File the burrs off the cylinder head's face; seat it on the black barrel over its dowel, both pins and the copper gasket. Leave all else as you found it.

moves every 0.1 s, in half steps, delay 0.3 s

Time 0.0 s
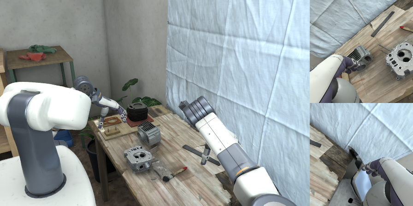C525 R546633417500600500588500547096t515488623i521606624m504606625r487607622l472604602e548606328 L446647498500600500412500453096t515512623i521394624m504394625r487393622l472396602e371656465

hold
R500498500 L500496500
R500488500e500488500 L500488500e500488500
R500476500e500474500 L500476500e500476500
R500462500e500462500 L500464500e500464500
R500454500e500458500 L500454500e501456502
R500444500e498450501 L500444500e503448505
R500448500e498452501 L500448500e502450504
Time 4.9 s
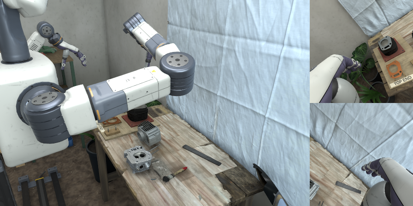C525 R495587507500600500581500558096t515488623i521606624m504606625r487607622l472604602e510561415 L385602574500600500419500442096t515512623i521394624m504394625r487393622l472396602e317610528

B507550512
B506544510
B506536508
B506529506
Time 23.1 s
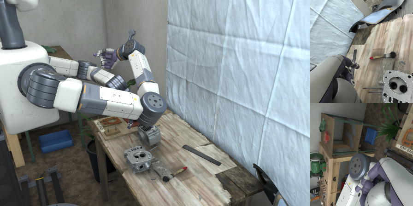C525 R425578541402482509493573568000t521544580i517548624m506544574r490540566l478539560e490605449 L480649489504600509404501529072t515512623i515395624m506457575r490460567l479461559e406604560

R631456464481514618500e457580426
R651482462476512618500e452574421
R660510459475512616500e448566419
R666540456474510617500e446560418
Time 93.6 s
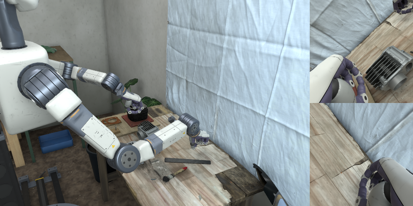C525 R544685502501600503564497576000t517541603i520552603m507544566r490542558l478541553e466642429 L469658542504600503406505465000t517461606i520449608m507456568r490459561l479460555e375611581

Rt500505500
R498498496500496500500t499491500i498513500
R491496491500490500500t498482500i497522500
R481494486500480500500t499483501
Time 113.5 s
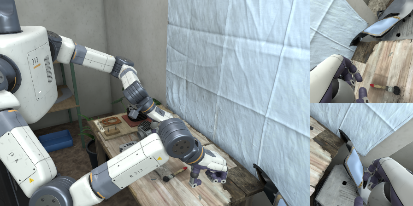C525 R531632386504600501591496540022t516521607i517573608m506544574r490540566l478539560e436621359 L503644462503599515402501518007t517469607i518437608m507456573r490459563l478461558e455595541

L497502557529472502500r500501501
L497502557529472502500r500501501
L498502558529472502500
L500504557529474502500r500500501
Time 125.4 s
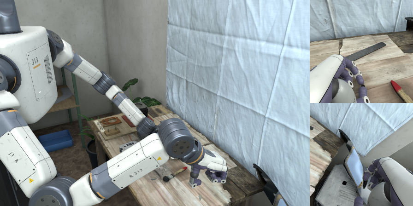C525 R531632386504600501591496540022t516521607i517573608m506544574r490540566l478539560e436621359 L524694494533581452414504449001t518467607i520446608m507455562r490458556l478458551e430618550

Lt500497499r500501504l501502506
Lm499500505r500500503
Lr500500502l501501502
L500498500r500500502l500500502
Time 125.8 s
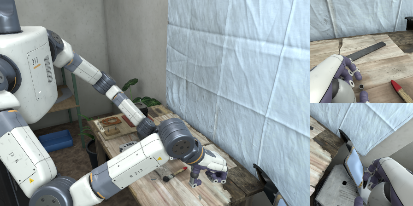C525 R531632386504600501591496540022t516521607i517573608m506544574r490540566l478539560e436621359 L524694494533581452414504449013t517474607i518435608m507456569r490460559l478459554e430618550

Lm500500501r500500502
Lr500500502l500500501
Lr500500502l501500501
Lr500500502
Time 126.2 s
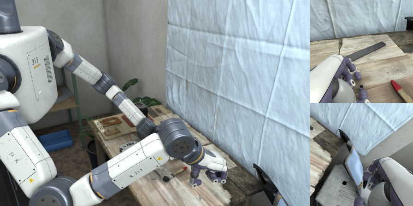C525 R531632386504600501591496540022t516521607i517573608m506544574r490540566l478539560e436621359 L524694494533581452414504449010t517471606i518435608m506457573r490460563l478460558e430618550

L500496500
L500492500
L500488500l500501500
L499486498505498504500
L499482498512494509500
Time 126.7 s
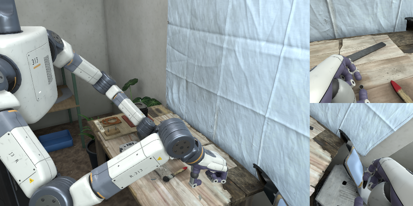C525 R531632386504600501591496540022t516521607i517573608m506544574r490540566l478539560e436621359 L524693494533581452414504449010t517471606i518435608m506457574r490460566l479460560e430618551

L500484496518490513500
L499488498521488513500
L498494496523488512500
L497496499523488512500
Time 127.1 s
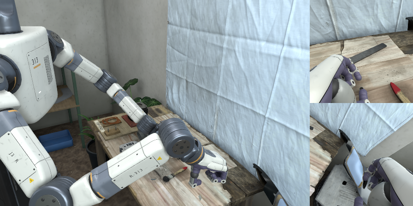C525 R531632386504600501591496540022t516521607i517573608m506544574r490540566l478539560e436621359 L524690494531585457416504446010t517471606i518435608m506457574r490460566l479461560e431616551

L498496496521490513500e529492475
L499496498521488513500
L501496497522488515500
L499500498522488515500
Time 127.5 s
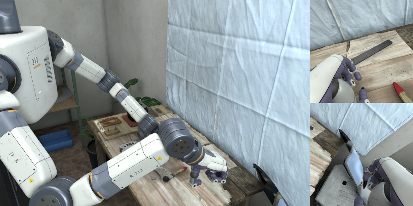C525 R531632386504600501591496540022t516521607i517573608m506544574r490540566l478539560e436621359 L523689494526593473420505440010t517471606i518435608m506457574r490460566l479461560e436615548

L502498499523488512500
L500500500523488512500
L501498497521488513500
L502498499521488513500
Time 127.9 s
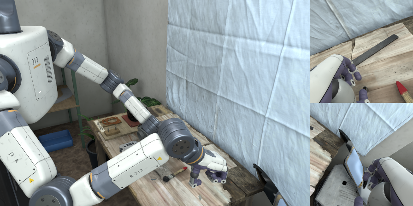C525 R531632386504600501591496540022t516521607i517573608m506544574r490540566l478539560e436621359 L522689494518598489425507435010t517471606i518435608m506457574r490460566l479461560e441614542

L500498500517492511500
L500500500510496506500
L500500500
hold
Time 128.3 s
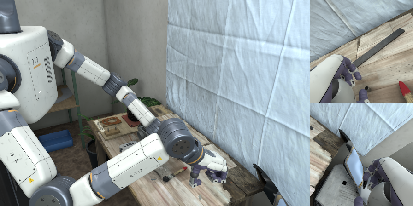C525 R531632386504600501591496540022t516521607i517573608m506544574r490540566l478539560e436621359 L522689495509599505429510430010t517471606i518435608m506457574r490460566l479461560e446614533

hold
L500514500i500501500
L502524499t500497499i500503499m500500499r500500499l500499499
L502528499t500499500i500501500m500500501r500499500l500499500
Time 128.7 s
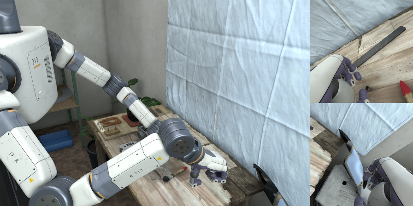C525 R531632386504600501591496540022t516521607i517573608m506544574r490540566l478539560e436621359 L522689495508599508430511430010t517471606i518435608m506457574r490460566l479461560e447614531

L502520499t500497499i500503499m500500499r500500499l500500499
L498514501t500500501i500500501m500500501r500500501l500500501
Li500501500
Li500499500
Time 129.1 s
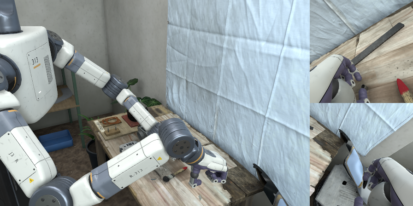C525 R531632386504600501591496540022t516521607i517573608m506544574r490540566l478539560e436621359 L523693495508599508430511430008t517469606i518437608m506457574r490460566l478461559e447615529

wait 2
Lt500495500i500505500
hold
L500498500
Li501505500
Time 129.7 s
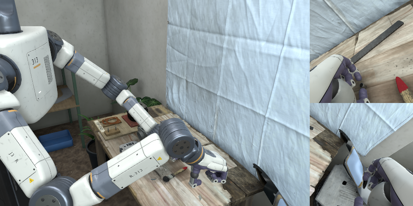C525 R531632386504600501591496540022t516521607i517573608m506544574r490540566l478539560e436621359 L522694495508599508430511430008t517469607i518437608m506457574r490460566l478461560e447616528

Li501505500
Lt500504500i501505500
Lt500501499i500501499l501500499
Lt501497498i500502498m500500498r500500498l501500498
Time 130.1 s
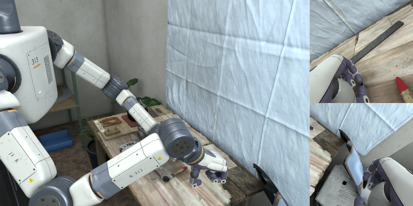C525 R531632386504600501591496540022t516521607i517573608m506544574r490540566l478539560e436621359 L522694495508599508430511430000t517464607i518443608m506457574r490460566l478461560e447616528

Lt500495498i500503498m500500497r500500497l501500497
Lm500500497
Li501504498m500500497r500500497l500500497
Lm500500497r500500497
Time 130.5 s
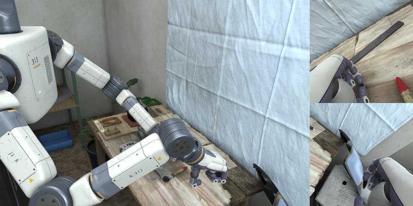C525 R531632386504600501591496540022t516521607i517573608m506544574r490540566l478539560e436621359 L522694495508599508430511430000t518465606i519445608m506457573r490460565l479461559e447616528

Lm500500497l500500498
Lm500500497r500500497l500499498
hold
Lm500500497r500499498l500499498
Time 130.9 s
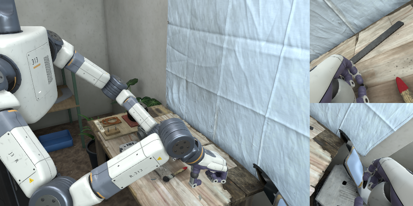C525 R531632386504600501591496540022t516521607i517573608m506544574r490540566l478539560e436621359 L522694495508599508430511430000t517465606i519445608m506457569r490460562l479461556e447616528

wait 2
Lm500499499r500499499l500499499
L500498500
L500494500
L502490499r499499499e506492503
L502488499
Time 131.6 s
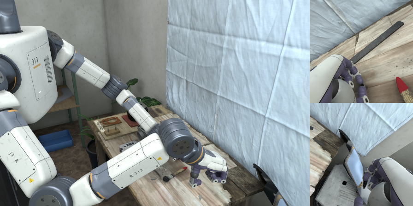C525 R531632386504600501591496540022t516521607i517573608m506544574r490540566l478539560e436621359 L522694495508599508430511430000t517465606i519445608m506456565r490459559l478459553e447616528

L500484500
L500486500
hold
hold
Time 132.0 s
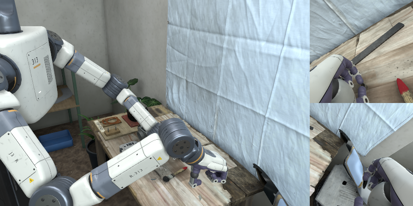C525 R531632386504600501591496540022t516521607i517573608m506544574r490540566l478539560e436621359 L522692495508599508430511430000t517465606i519445608m506456565r490458558l478458552e447615529

L500500500
hold
L500496500
L498474501
L496448505500498500500
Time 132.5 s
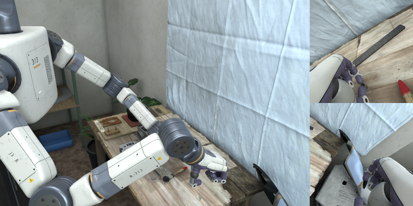C525 R531632386504600501591496540022t516521607i517573608m506544574r490540566l478539560e436621359 L522690495508599508430511430000t517465606i519445608m506456565r490458557l478458552e447614530

L490426515
L484418525e500468555
L481414531498498501500e497462561
L476418536e492464559
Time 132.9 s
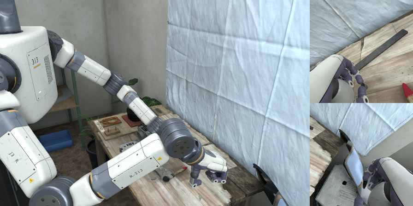C525 R531632386504600501591496540022t516521607i517573608m506544574r490540566l478539560e436621359 L522683495508599508430511429000t517465606i519445608m506456565r490458557l478458552e448613532

L468426545498498501500e482468563
L461440554498496501500
L453458565496494502500
L448476572497494504500
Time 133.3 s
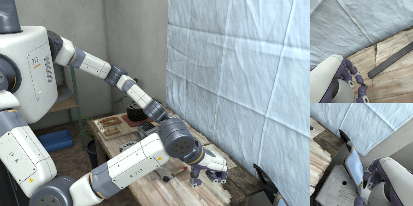C525 R531632386504600502591496540022t516521607i517573608m506544574r490540566l478539560e436621359 L517667502508599507431511428000t517465606i519445608m506456565r490458557l478458552e447606544

L447490577497494504500
L447498577496494502500
L445502578496494502500e442470564
L445500578496494502500e441464562
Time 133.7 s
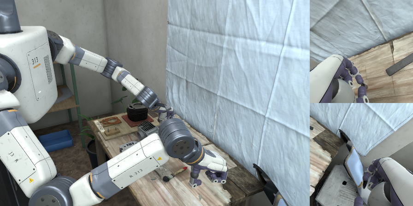C525 R531632386504600502591496540022t516521607i517573608m506544574r490540566l478539560e436621359 L508659515507600505433508426000t517465606i519445608m506456565r490458557l478458552e439601558

L445500578498494501500e437462560
L446500576496494502500
L444502577496494502500
L445500578496494502500
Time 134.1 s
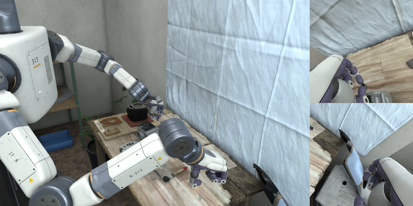C525 R531632386504600502591496540022t516521607i517573608m506544574r490540566l478539560e436621359 L497659531506600503437506423000t517465606i519445608m506456565r490458557l478458552e427596571

L445500578496494502500
L445500578496494502500
L447500577496494502500
L445500578498494501500
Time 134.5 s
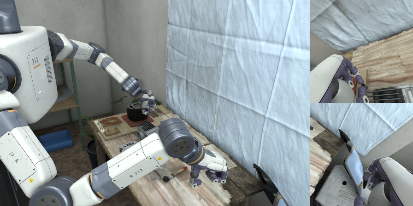C525 R531632386504600502591496540022t516521607i517573608m506544574r490540566l478539560e436621359 L486659546504600501440504420000t517465606i519445608m506456565r490458557l478458552e414588581

L444500577498494501500
L444502577496494502500
L447508577496494502500
L448514575496494502500t501496499i500504498
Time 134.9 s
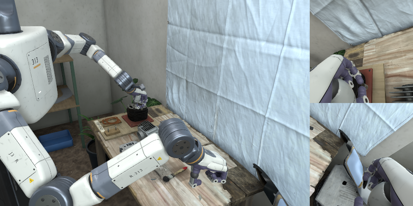C525 R531632386504600502591496540022t516521607i517573608m506544574r490540566l478539560e436621359 L475659562504600499443502418000t517465606i519445608m506456565r490458557l478458552e401577588

L453518565
L464516550
L480510529500498500500
hold
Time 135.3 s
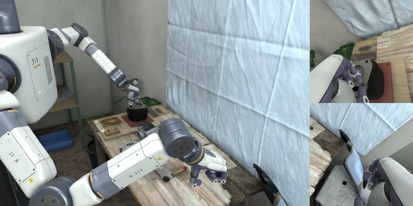C525 R531632386504600502591496540022t516521607i517573608m506544574r490540566l478539560e436621359 L464661577503600497447499415000t517465607i519445608m506456565r490458557l478458552e391565590

L500502500
hold
hold
hold
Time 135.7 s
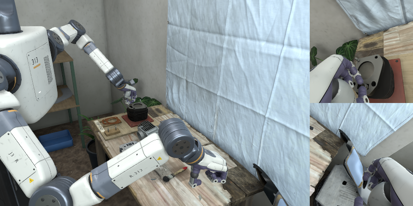C525 R531632386504600501591496540022t516521607i517573608m506544574r490540566l478539560e436621359 L460662582503600497447499415000t518465607i519445608m506456565r490458557l478458552e388561590

L511510496496500505500
L520518496492500507500
L521520497
L512516500496500502500
L504510500
